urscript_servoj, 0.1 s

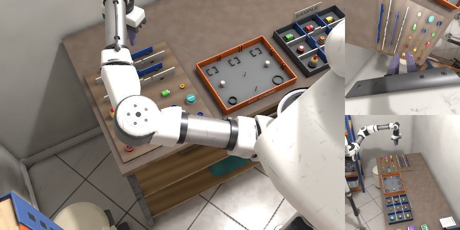R joints -54 103 78 88 -103 -102 35, 773 80 282, 0 0 -100, -95 -30 0, 18. Torso joints 653. Base. Camera 122 418 1085, 41 -29 -87, -65 -76 -5
servoj([-0.9445, 1.7974, 1.3585, 1.5387, -1.7982, -1.7871, 0.6189])
rq_move(212)
set_torso([0.653])
set_base([0.000, 0.000, 0.0000])

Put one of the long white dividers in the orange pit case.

servoj([-0.9330, 1.7363, 1.3999, 1.5639, -1.7416, -1.7310, 0.7680])
set_base([0.000, 0.000, -0.0001])
